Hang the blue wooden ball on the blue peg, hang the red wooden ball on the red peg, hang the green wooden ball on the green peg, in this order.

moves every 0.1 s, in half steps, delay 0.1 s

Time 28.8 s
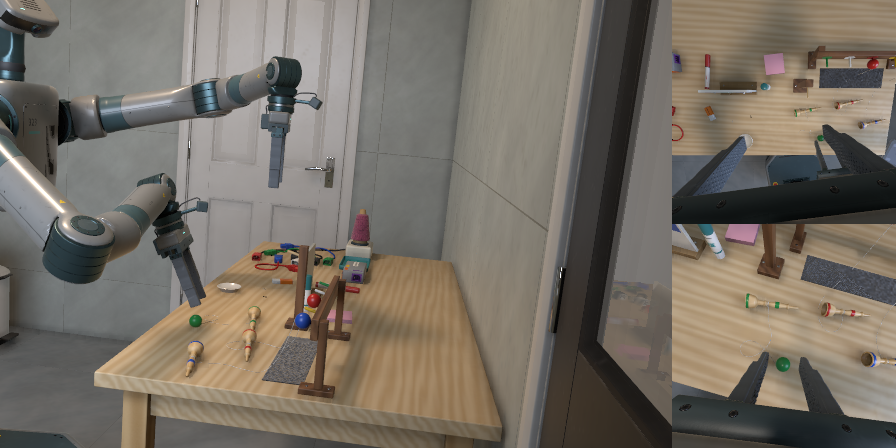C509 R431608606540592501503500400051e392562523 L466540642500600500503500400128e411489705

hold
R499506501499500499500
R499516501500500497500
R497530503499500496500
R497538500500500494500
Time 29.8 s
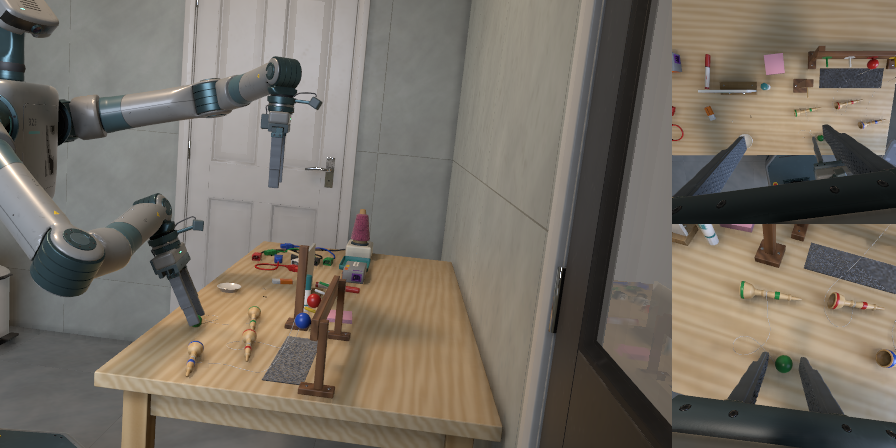C509 R431619606543590501503500400051e388568523 L466540642500600500503500400128e411489705

R499506501
hold
R499498501500500500471
hold
hold
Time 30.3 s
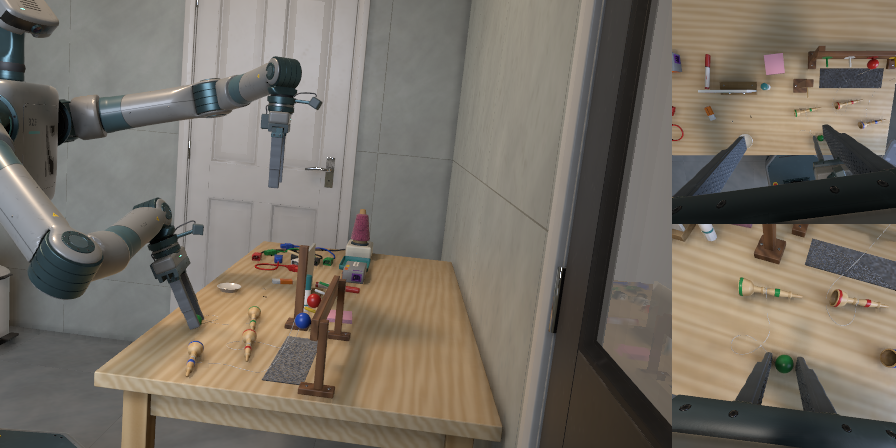C509 R431621606543590501503500400028e387569523 L466540642500600500503500400128e411489705

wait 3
R499488501500500500490
R499476501
R499452501501502501500
R499428501501504504500e528464506
R507402501500506508500e542446512
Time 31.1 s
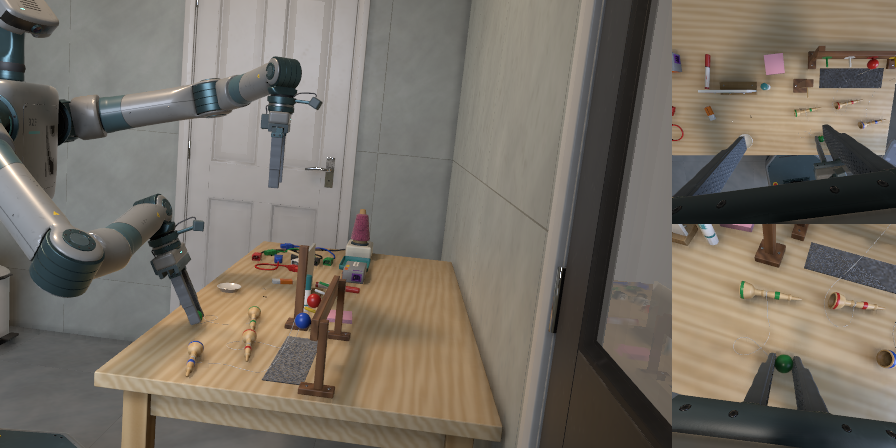C509 R431617606543591502503500400028e388568523 L466540642500600500503500400128e411489705

R518388502500506511500e551430517
R540386503499506513500e558406516
R561396502500506511500e554404517
R586424502500508511500e545420520
R606452502501508513500
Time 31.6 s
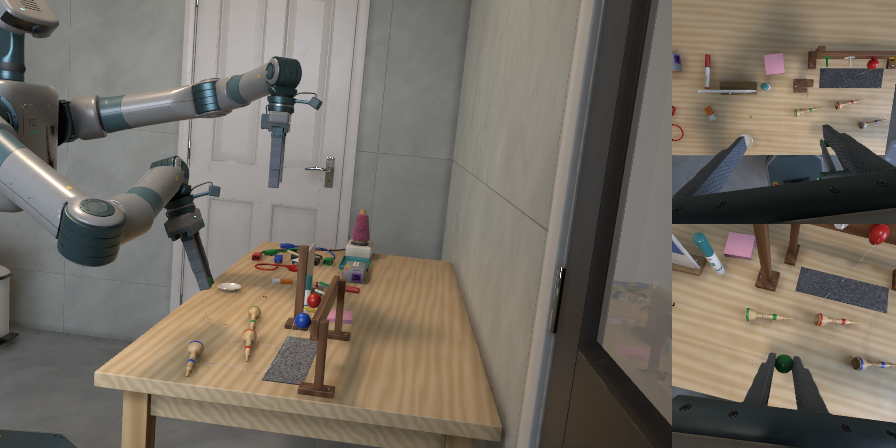C509 R437596606536593500499501400028e399552525 L466540642500600500503500400128e411489705

R619474504501508513500
R626484502501508510500
R630488504501506510500
R629490502500506508500
R626490502500506508500
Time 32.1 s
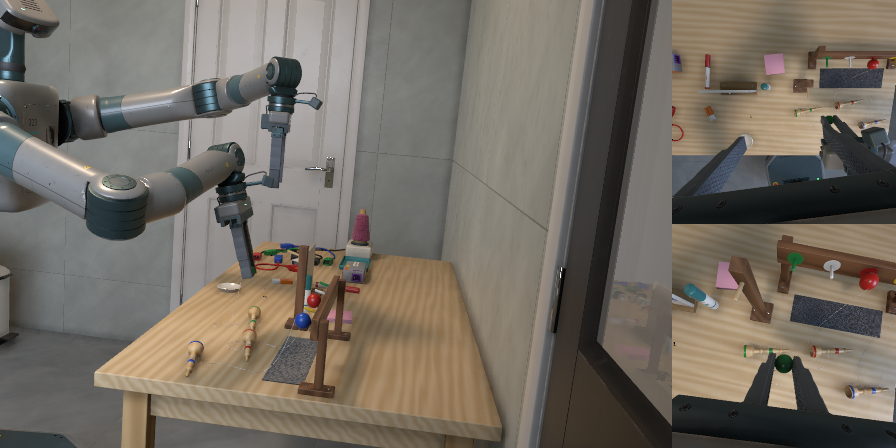C509 R461589607526597499493501400028e406543534 L466540642500600500503500400128e411489705

R617492502499508507500
R603496499500506506500
R585500498499506504500
R561504496
R540504497499502501500
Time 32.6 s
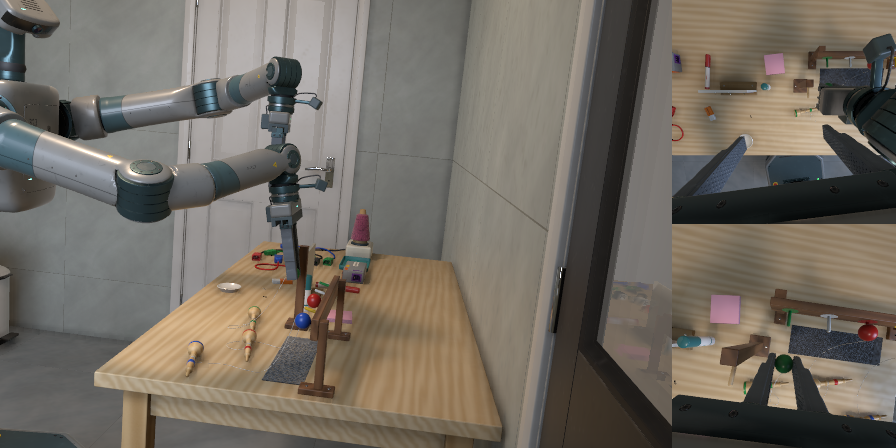C509 R486588607518598498488501401028e413537549 L466540642500600500503500400128e411489705

R521504499
hold
hold
hold
R497498500
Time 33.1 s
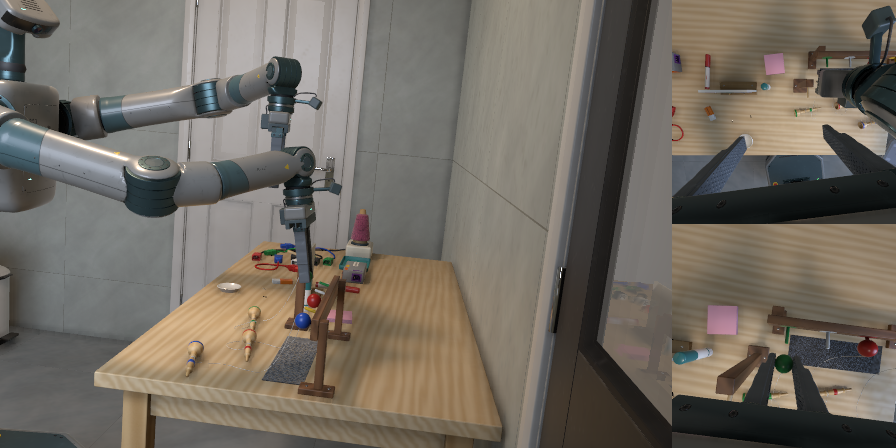C509 R491589607518598498487500401028e415536554 L466540642500600500503500400128e411489705

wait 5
R504500499
R511502497
R520502497
R523502497
R523504497
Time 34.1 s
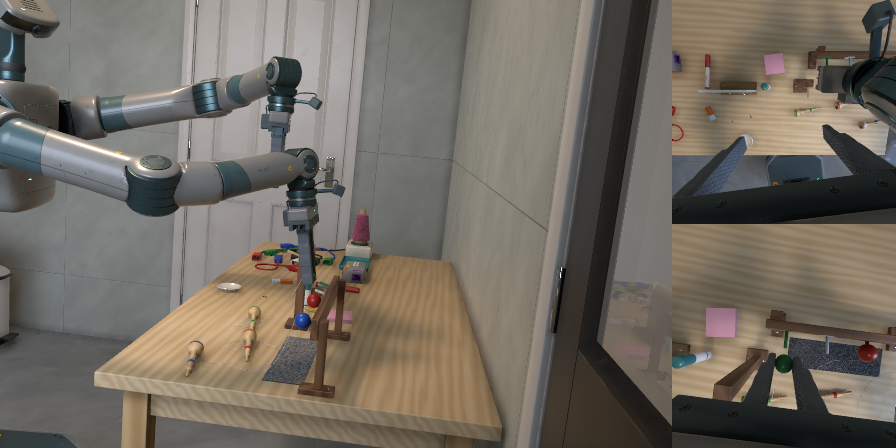C509 R494590606517598498487500401028e415535555 L466540642500600500503500400128e411489705

R523504497
R523504497
R523504497
R521504499
R518502499
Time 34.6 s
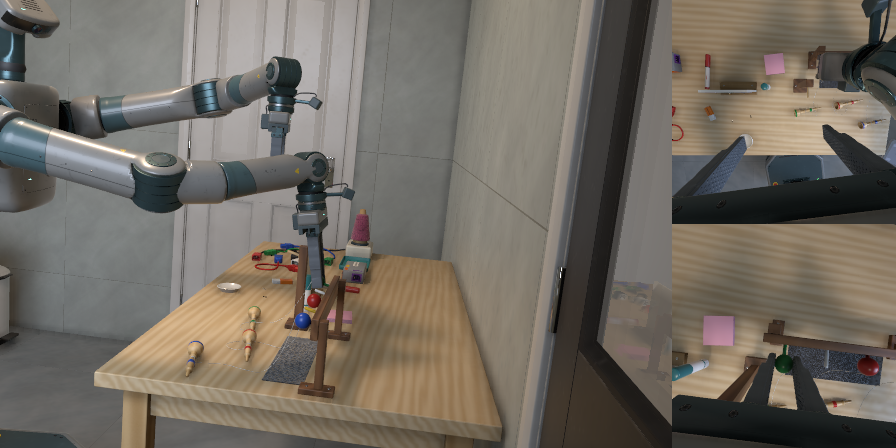C509 R499591605517599498487500401028e416534560 L466540642500600500503500400128e411489705

hold
hold
R499498499
hold
hold
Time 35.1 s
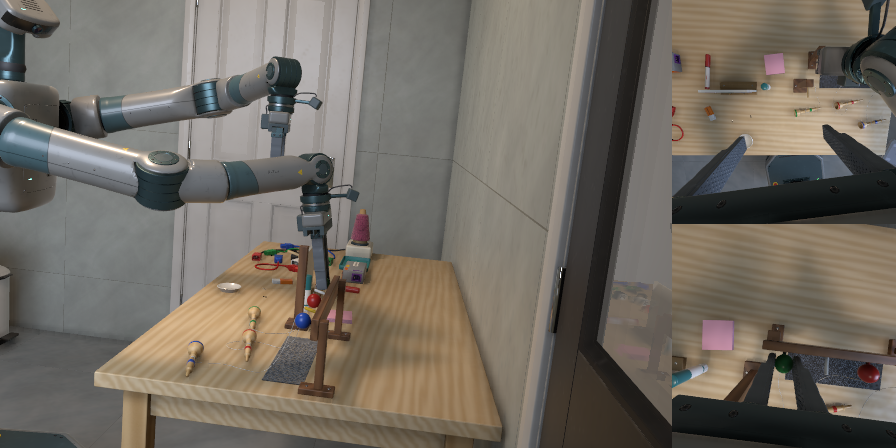C509 R501592605518598498487500401028e416533563 L466540642500600500503500400128e411489705

hold
hold
hold
R496498501500500500523
hold
hold
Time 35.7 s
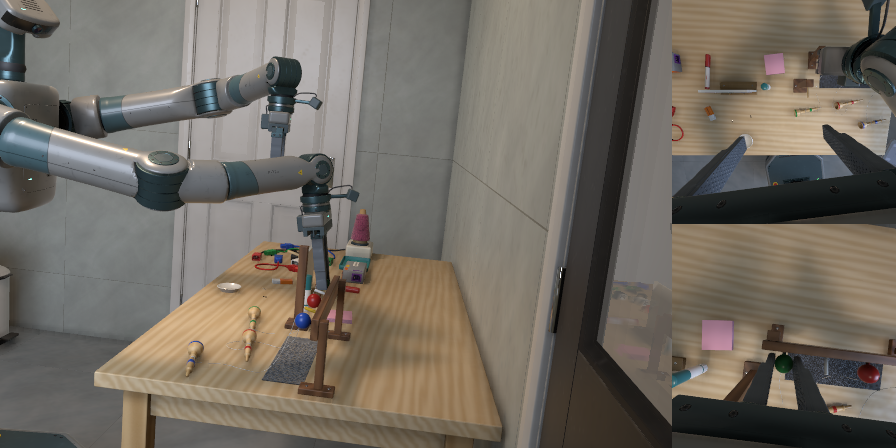C509 R501592605518598498487500401045e416533562 L466540642500600500503500400128e411489706

hold
hold
hold
hold
hold
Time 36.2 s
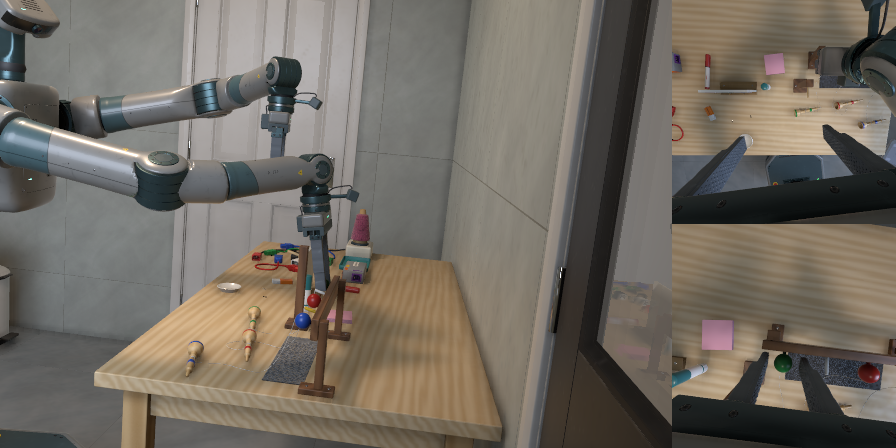C509 R501592605517598498487500401051e416533563 L466540642500600500503500400128e411489705

R497486500
R496472501e504480507
R493448501
R490428501
R480406503
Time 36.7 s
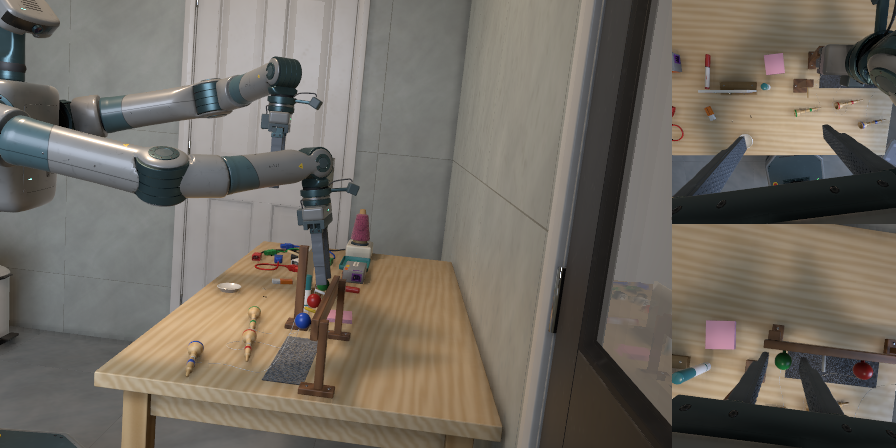C509 R501587605518598498487500401051e417531562 L466540642500600500503500400128e411489705

R470390504
R460394505
R456406504
R462432504
R473452504e499476493
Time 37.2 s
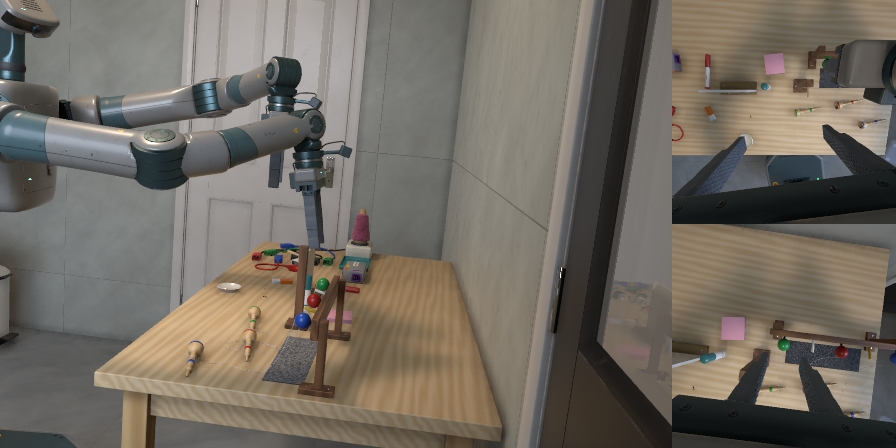C509 R495566606518598498487500401051e417523558 L466540642500600500503500400128e411489706

R483476503
hold
hold
hold
hold
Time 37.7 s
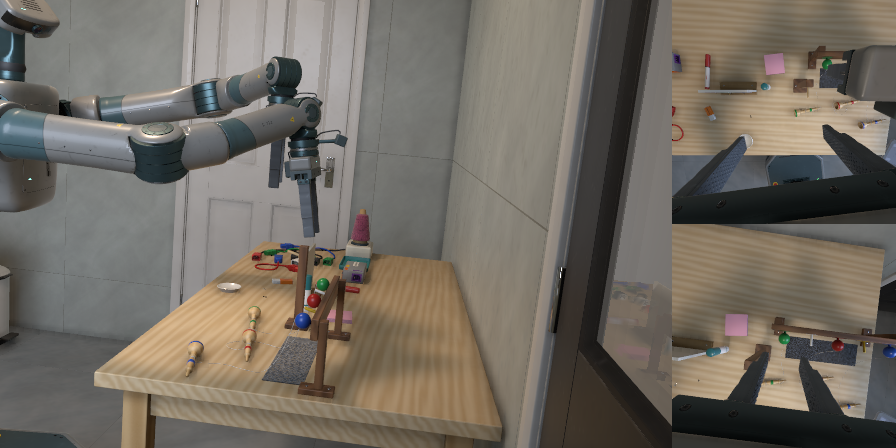C509 R492562606518598498487500401051e417519556 L466540642500600500503500400128e411489705

hold
hold
hold
hold
hold
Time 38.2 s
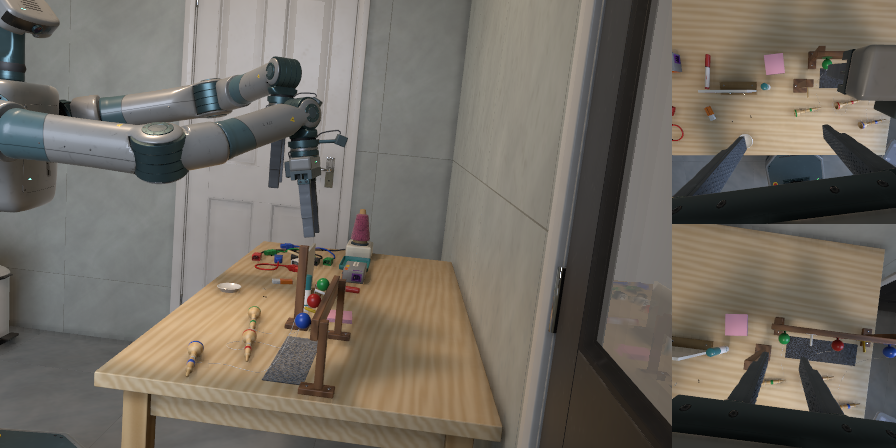C509 R492562606517598498487500401051e417519556 L466540642500600500503500400128e411489705

done
